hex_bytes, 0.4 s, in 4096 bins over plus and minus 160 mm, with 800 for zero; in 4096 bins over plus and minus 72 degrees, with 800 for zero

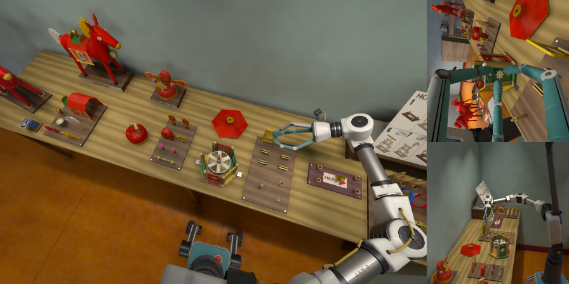R 264 748 357, -87 48 10, 42 83 -36, 23, tips 0 -18 199, 16 9 199, -15 9 199. Base. Camera 934, -1 91 41, 100 1 0

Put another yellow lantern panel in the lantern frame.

A318018117FD8AF937DE9800800800800800800800800800800800800
